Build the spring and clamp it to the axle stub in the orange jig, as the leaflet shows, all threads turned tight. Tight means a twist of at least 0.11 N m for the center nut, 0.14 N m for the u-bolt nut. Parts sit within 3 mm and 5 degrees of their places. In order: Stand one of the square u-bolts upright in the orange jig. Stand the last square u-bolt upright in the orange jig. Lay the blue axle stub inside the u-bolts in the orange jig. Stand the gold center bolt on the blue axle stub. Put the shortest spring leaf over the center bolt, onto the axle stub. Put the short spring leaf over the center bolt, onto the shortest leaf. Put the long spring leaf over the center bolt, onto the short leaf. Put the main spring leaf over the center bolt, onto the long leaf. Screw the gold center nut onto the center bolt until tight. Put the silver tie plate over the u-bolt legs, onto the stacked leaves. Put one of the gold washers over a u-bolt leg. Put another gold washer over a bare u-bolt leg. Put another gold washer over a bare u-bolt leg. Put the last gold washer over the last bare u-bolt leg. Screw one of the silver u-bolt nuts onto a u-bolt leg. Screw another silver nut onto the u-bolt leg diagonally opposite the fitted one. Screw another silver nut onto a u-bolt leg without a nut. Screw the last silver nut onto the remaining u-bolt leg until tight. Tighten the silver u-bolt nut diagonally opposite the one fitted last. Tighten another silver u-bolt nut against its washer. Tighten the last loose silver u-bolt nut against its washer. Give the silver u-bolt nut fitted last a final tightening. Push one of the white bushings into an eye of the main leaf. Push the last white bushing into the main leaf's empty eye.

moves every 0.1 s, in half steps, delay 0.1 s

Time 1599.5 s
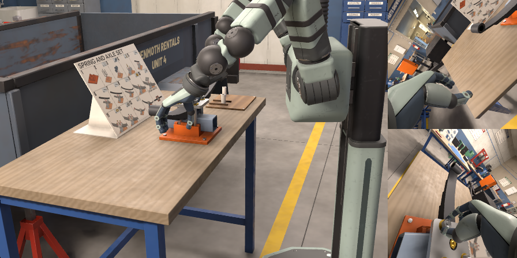C520 R496613632498600498418497443006t513525604i518551606m505538553r492535547e556521686 L485598522499600500594501465040t537478603i517425605m506425607r489426602e558513540

hold
R503498499t503510497i498489496
Rt499500500i500499500r500499501
R503496499500496500500t500499500i501500500
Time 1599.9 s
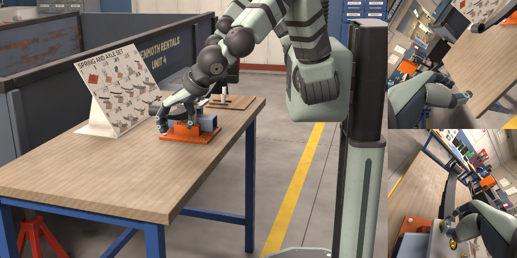C520 R496613632498600498418497443007t513525604i517551606m505538553r492536547e556521686 L485598522499600500594501465040t537478603i517425605m506425607r489426602e558513540

R502494501500492500500i501501500
R502492501500468500500t501500500i501501500
R502492501500430500500t500499500
R501492503500402500500t501495500i501505500m500500501
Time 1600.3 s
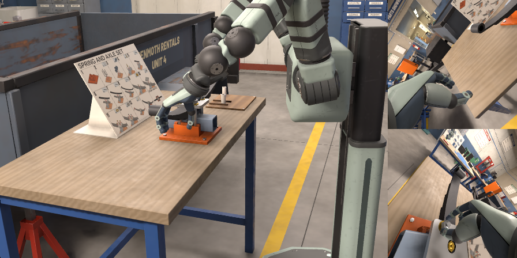C520 R496612632499600498425498434010t513523605i518553606m505538553r492535548e556522688 L485598522499600500594501465040t537478603i517425605m506425607r489426602e558513540

R500496504500392500500t500494499i498507499m500499504r500499504
R501498503500392500500t499496500i496506499m500500505r500499505
R502500501500392500500t499500500m500500505r500500506
R503500499500390500500i497501500m500500505r500500504
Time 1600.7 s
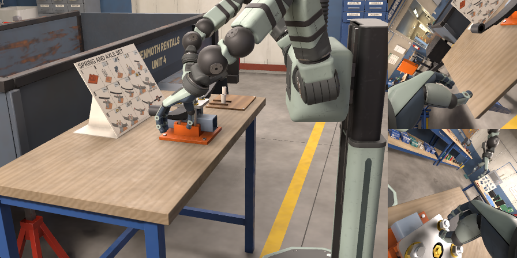C520 R495611632501600497499497400018t513518604i516559605m505537557r492534551e548529692 L485598522499600500594501465040t537478603i517425605m506425607r489426602e558513540

R504502500500392500500i498500500m500499504r500500503
R504504500499392497500m500499503
R503506502501392498500i499499500m500500502
R503506502500412500500
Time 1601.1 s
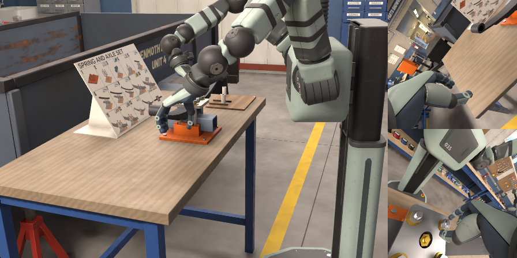C520 R495612632504600498571496430016t513519604i513560605m505536561r492534555e535536680 L485598522499600500594501465040t537478603i517425605m506425607r489426602e558513540

R504502500500450500500
R503500502500480500500
hold
hold
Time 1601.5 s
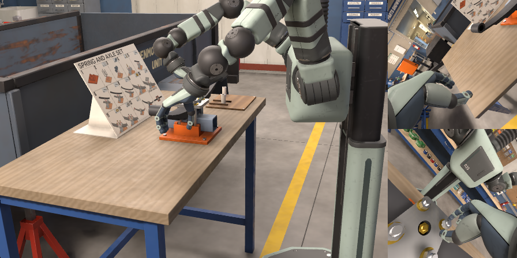C520 R495613632504600498590496457016t513519604i513559605m505537562r492534555e530539670 L485598522499600500594501465040t537478603i517425605m506425607r489426602e558513540

hold
hold
hold
hold
R506500502500478500500t500503500i500497500
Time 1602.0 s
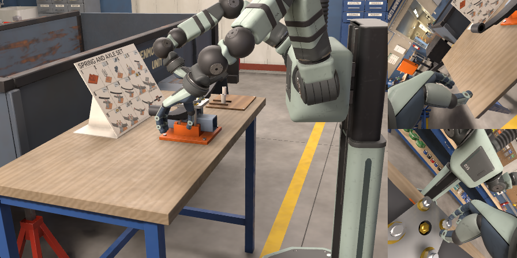C520 R495613632504600499590496457016t513519604i513559605m505537562r492534555e530539670 L485598522499600500594501465040t537478603i517425605m506425607r489426602e558513540

R506500502501458498500t500505500i500495500
R503500499501466498500
R503500499t500504500i500495500
R503500502499500502500t500504500i500495500
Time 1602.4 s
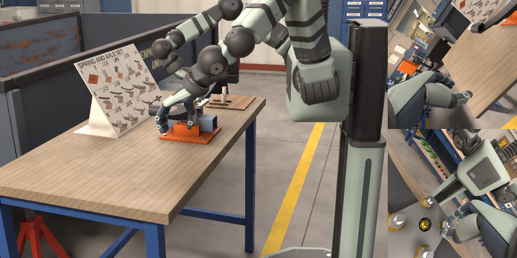C520 R496613632505600500597495475010t513523604i513555605m505537562r492534555e529540665 L485598522499600500594501465040t537478603i517425605m506425607r489426602e558513540

R503498502499504502500t500504500i500497500
R503498502500510500500t500503499i500496499
R502500501500524500500t501510497i502489496m500500498r500500498
R502500501500562500500t502517494i503483493m500500497
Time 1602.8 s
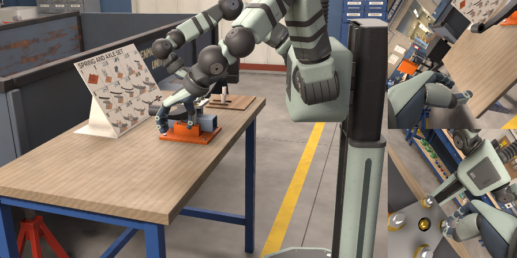C520 R496613632505600499597495474008t512525605i513554606m505537562r492534555e529540666 L485598522499600500594501465040t537478603i517425605m506425607r489426602e558513540

R503500502499598502500t502518493i503483493r500500497
R504498505499616502500t502519493i502483493m500500497e545474596
R505498503500620500500m500500497r500500498
R503498502500620500500i503483494r500500498
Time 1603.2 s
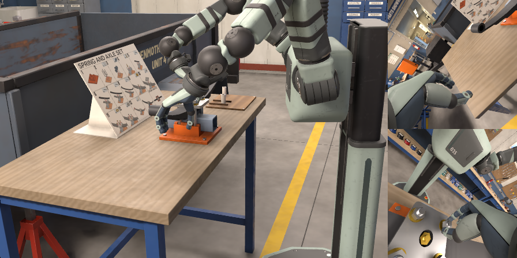C520 R496613632504600498571496429006t512526604i513552605m505537560r492534553e535536680 L485598522499600500594501465040t537478603i517425605m506425607r489426602e558513540

R503498499500620500500t504518494m500500497r500500498
R503500499500620500500
R503500499501620503500m500500498r500500498
R503498499502620501500m500500498r500500498
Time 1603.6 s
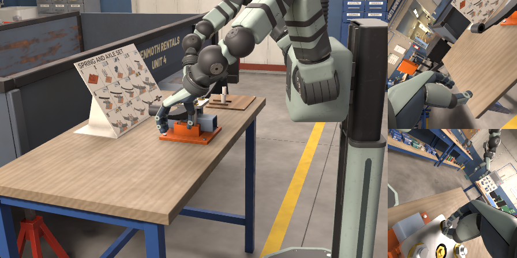C520 R496613632501600497480497402006t511526604i513552605m505537556r492534550e549529693 L485598522499600500594501465040t537478603i517425605m506425607r489426602e558513540

R502498501502612501500
R502498501501570503500
R502498501499526502500t504517494m500501498r500501499
hold
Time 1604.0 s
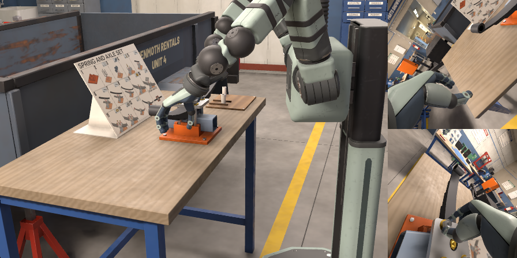C520 R496613632498600499419498441006t512526604i513552605m506537554r492534548e556521687 L485598522499600500594501465040t537478603i517425605m506425607r489426602e558513540

hold
R503498499502498501500t503513496i502486496
Rt500505499i500495499
R503496499500494500500t499500500i500501500m500500501
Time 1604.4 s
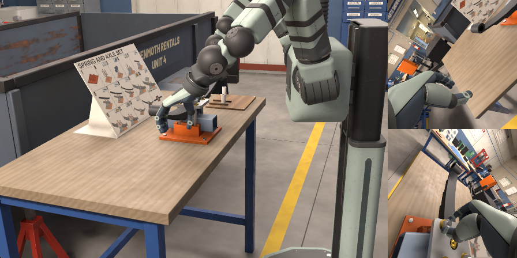C520 R496613632498600498418497443006t513526604i513552605m506538552r492535548e556521687 L485598522499600500594501465040t537478603i517425605m506425607r489426602e558513540

R502494501500482500500t499499500e496512521
R502492501500448500500i500501500
R502490501500414500500t500499500
R501494503498396499500t500497500i500503500
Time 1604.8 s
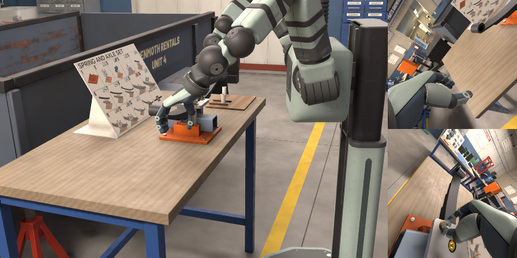C520 R496612632498600498430498429009t512524604i513554606m506538553r492535548e556523691 L485598522499600500594501465040t537478603i517425605m506425607r489426602e558513540

R501498503498392499500t500495499i500505499m500499502r500499503
R501500503500392500500t501495500m500499503r500499505
R502498501500392500500t501497500i500503500m500500505
R504500500500392500500i500501500m500500505r500500505
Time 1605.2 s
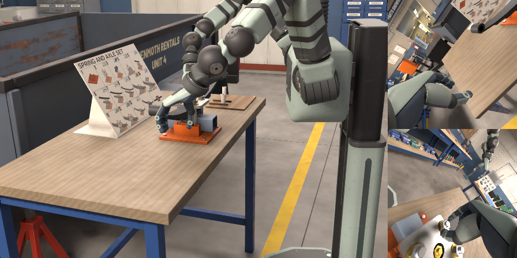C520 R496612632501600497499497400015t512520604i513559605m506537555r492534550e546531692 L485598522499600500594501465040t537478603i517425605m506425607r489426602e558513540

R504502500500390500500m500500505
R504506500500390500500m500499504
R503506502501398498500
R503504502501432498500r500500501
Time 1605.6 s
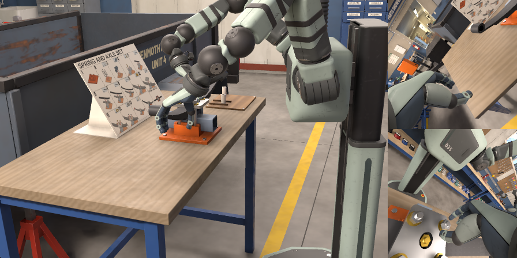C520 R496612632503600497571496430017t512519604i513560605m506537561r492534555e534536678 L485598522499600500594501465040t537478603i517425605m506425607r489426602e558513540

R504502500500468500500
R503500502500490500500
R502498504500498500500
hold
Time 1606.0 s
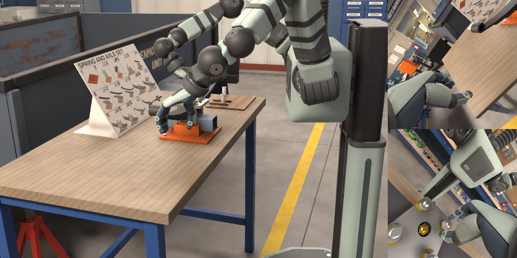C520 R496613632505600499590495457016t512519604i513560605m506536562r492534555e530539670 L485598522499600500594501465040t537478603i517425605m506425607r489426602e558513540

R502500501500500500500
hold
hold
R504500500499498502500t500502500i500499500
